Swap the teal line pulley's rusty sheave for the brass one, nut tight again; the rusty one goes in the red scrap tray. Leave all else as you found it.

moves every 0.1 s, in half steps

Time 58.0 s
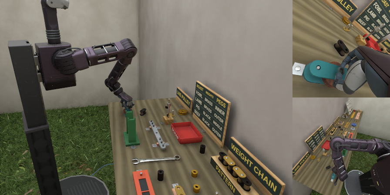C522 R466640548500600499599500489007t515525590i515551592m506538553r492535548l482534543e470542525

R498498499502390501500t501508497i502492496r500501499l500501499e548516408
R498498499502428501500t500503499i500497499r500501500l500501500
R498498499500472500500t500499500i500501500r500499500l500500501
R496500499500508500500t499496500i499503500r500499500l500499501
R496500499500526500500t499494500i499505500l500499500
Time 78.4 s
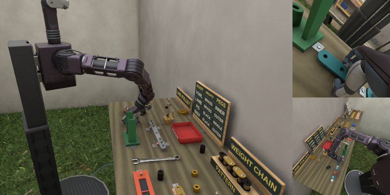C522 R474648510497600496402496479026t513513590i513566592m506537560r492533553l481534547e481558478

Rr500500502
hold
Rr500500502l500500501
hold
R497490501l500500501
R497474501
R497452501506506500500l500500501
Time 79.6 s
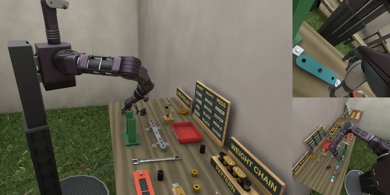C522 R472632518500599517400500498047t513500602i512582604m506536562r492533556l482532550e478552463

R481496572530526499500t501495504i501501502
R480500576532528498500t500498501
R480502576532528498500i500501500
R478502577530528497500t499499500
R478502575530526497500
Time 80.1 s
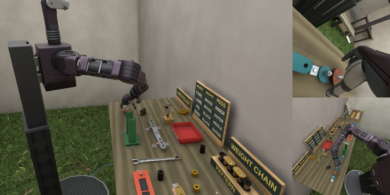C522 R468632536508591540402500521051t513496604i513582605m506536562r492533556l482532550e478557461

R479502571528524498500
R484502558523520499500
R489502543517514499500
R491502527511510497500
hold
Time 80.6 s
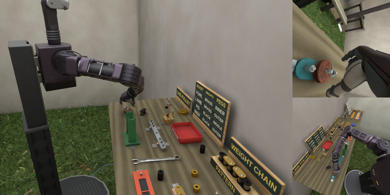C522 R465632548516584552406497533051t512496604i513582605m506536562r492533556l482532550e478561463

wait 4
R497500501
hold
hold
R497500501i500501500m499500501
Rt500498500i502502500m499501510
Rt500496500i504505500m499508527
Rt500495499i506505499m499532540
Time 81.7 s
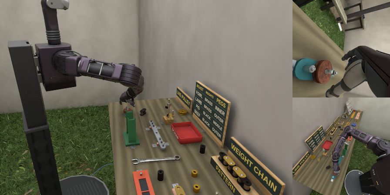C522 R465633548516584552406497534054t512494604i515585605m505537573r492533556l482532550e478561463

Rt500495499i505504499m501551533
Rm501541517
Rm501526503
Rm500511499
hold
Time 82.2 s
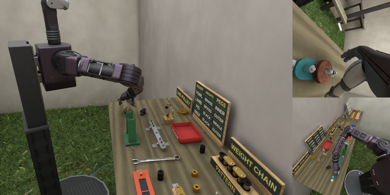C522 R465633548516584552406497534081t512489603i519589604m505587606r492533556l482532550e478561463

hold
hold
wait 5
R498516499t500507501i500493501m500495500
R498532499502500501500
R498540499t500506501m500495500
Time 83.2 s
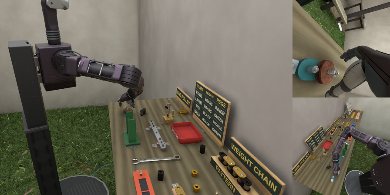C522 R465635548516584552406497534078t512494604i519583605m505586605r492533556l482532550e478563464

R498538499t500504501m500499501
R499534502t500501500m500497500
R497530501
R497518501
hold
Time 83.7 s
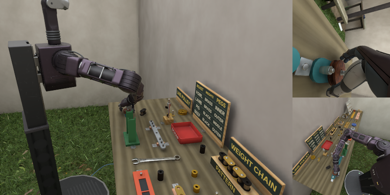C522 R465643548515584553406496533073t513497604i519582605m505583605r492533556l482532550e477569465

hold
Rt500507500i500493500m500494500
Rt500513500i500487500m500488500
Rt500513500i500487500m500488500
Rt500513500i500488500m500488500
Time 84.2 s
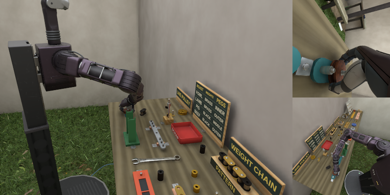C522 R465643548516584553406496533053t512507604i520572605m505572605r492533556l482532550e477569465

Rt500503500i500498500m501500500
Rt501511500i500496500m500497500r500500498l501501498
Rt501519499i500493500m500494499
Rt501521498i499490500m500492499r500500497
R497498501t501521497i499488499m500490498l500500498
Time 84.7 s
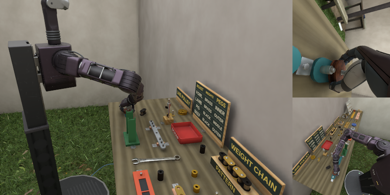C522 R466643548516584553406496534051t512509605i520571606m505572605r492534554l483533548e477569465

R497490501r500500497l500500498
R497478501t502520497
R497458501i500490499m500489498r500500498l500500498
R498444499r500500498
R497432497
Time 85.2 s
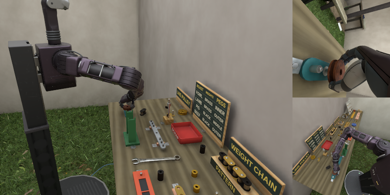C522 R466635548516584553406496534049t514509605i520570605m506572605r492533550l482533546e478565463

R498428493t500519497r500500498l500501498
R500418485505508497500
R501412477509516497500
R501402469513520494500t500520497r500501499l500501499
R501398465513522494500
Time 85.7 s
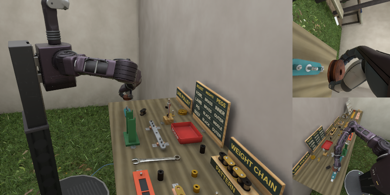C522 R467615543524580555410497543049t514509605i520569605m506572605r492534548l482535544e475554452

R502400467513520494500
R501412471512518495500e457472436
R500434479509514497500r499501499
R500456487505510497500
R499478496
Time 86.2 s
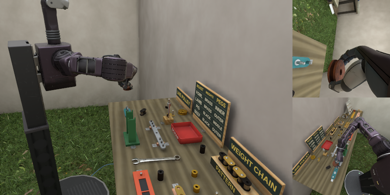C522 R468598537534575558416496554049t514509605i520569605m506572605r491535547l482535543e466547438

hold
R497498501
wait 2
B501497500
B503490501
B506479503
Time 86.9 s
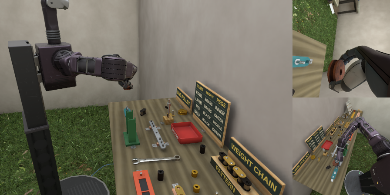C522 R468597536534575557416497554049t514509605i520569605m506572605r491535547l482535543e467547437

B509467505
R506500495502500501500 B512457507
B514450508
B515445508
B516444508
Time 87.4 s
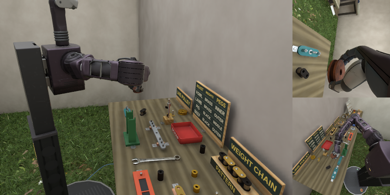C522 R486598523532574559414496552049t514509605i520569605m506572605r491535547l482535543e485547424

B516444508
B515448508
B513453507
B511462506
B508471504
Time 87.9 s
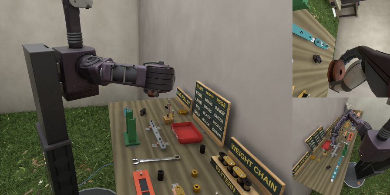C522 R506598508530574560413496549049t514509605i520569605m506572605r491535547l482535543e508547409

B505483503
hold
hold
hold
hold
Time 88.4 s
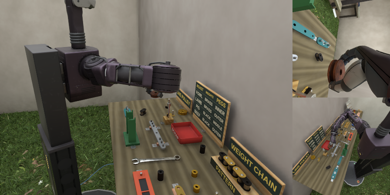C522 R508597507530574560413496549049t514509605i520569605m506572605r491535547l482535543e512547407

hold
Rt499520497r500501499
R497498501
hold
hold
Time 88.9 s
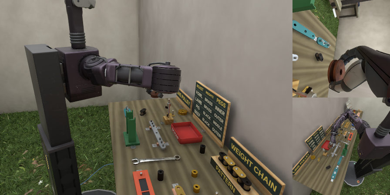C522 R508598506530574560413496549049t513509605i520569605m506572605r491536547l482535543e511547407

hold
R506506489500502500500
R516516478497506501500
R530532459497510503500
R544544449494514505500
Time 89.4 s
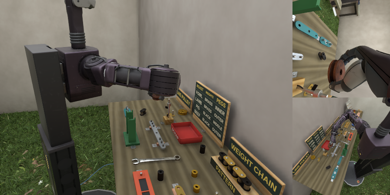C522 R512601502531575558415496552049t513509605i520569605m506572605r491536547l482535543e509549404

R556556442494516506500
R568560444494518506500
R577560451492520506500
R584560460492522506500
R589562472492522506500
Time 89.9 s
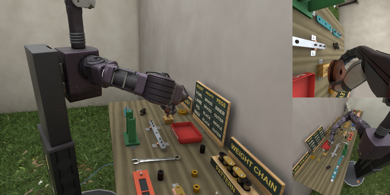C522 R529615489535580549424494564049t513509605i520569605m506572605r491536547l482535543e506554400

R590566482494520506500
R586566494494518506500
R580568500494516505500
R561566505495512503500
R539564504496508501500
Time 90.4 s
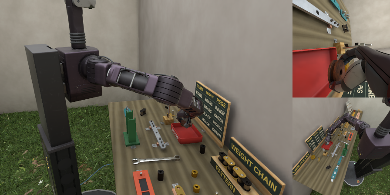C522 R549633487537584540434494575049t513509605i520569605m506572605r491536547l482535543e514560412

R516556503t501520497
R502546501
R497532501
R496524501t501515499i499493500m499492499
R497512501t500505500i500498500m500497500
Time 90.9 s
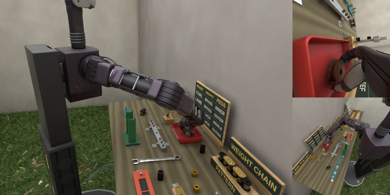C522 R552644487538584538435494576050t513509605i520570605m506572605r491536547l482535543e516566417

Rt500499500i500501500m500501500
Rt500497500i500503500m500503500
Rt500496500i500505500m500505500
Rt500491500i500510500m500509500r500500503l501498502
Ri500508500m500505500r500499503l500499502
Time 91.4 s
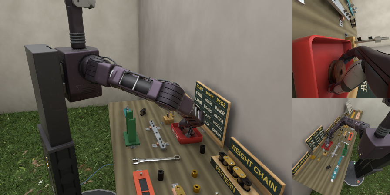C522 R552644487538584538435495576065t513501605i520578605m506579606r491536548l482534544e516566417

Rt500495500i500504500r500498506l500498505
Rr500499503l500499504
Rl500500503
Rt500501500r500500502l501500501
Rl501500501
hold
Rr500500502l500500501
Rl500500501
R497498501
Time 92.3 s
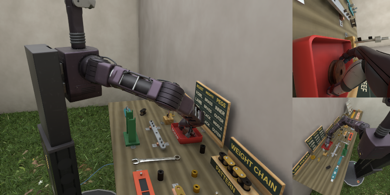C522 R552644487538584538435495576068t513499605i520580605m506580606r491534555l482533549e516566417

R497488501
R499476502
R501460503
R505448506e501466492
R508444519
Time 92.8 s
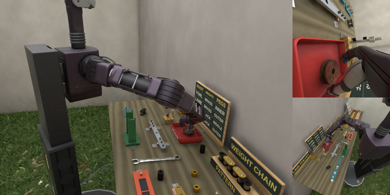C522 R552638487538584538435495576068t513499605i520580605m506580606r491534555l482533550e516562415

R513446538t500497500i500502500m500502500
R517460566499498497500
R521470591i500502500
R517482604499498497500
R509488610
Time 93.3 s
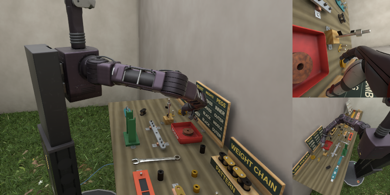C522 R557629503538584538434496575073t513496605i520582605m506582606r491534555l482533550e521558427

R500494611501500498500
R494496611
R490500610
R487502605
R489508595
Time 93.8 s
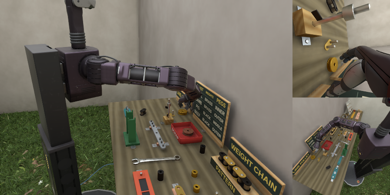C522 R556629530539584538434496575073t513496605i520582605m506582606r491534555l482533550e525560449

R490512583
R494520572
R495522561
R497522549
R497516537
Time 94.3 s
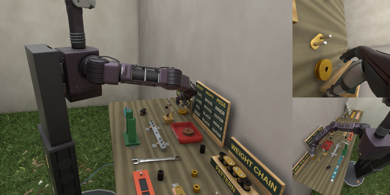C522 R555633547538584538434496575073t513496605i520582605m506582606r491534555l482533550e523566466

R498510518
hold
R497498501
hold
hold
hold
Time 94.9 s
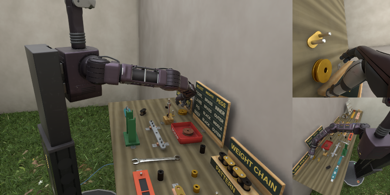C522 R555635550539584538434496575073t513496605i520582605m506582606r491534555l482533550e522567468

hold
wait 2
R496514499
R495530496
R493540496
R494540498
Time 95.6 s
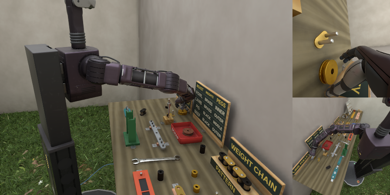C522 R554640549539584538434496575073t513496605i520582605m506582606r491534555l482533550e521571469

R496536499
R497530501
R496518499
hold
R498500499
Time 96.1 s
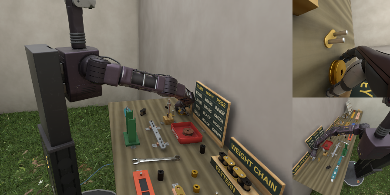C522 R554646549539584538434496575073t513496605i520582605m506582606r491534555l482533550e519576471

Rt500505500i500494500m500495500
R497498501t500511500i500488500m500489500
Rt500511500m500489500
Rt500510500i500488500m500489500
Rt500510500i500490500m500499500
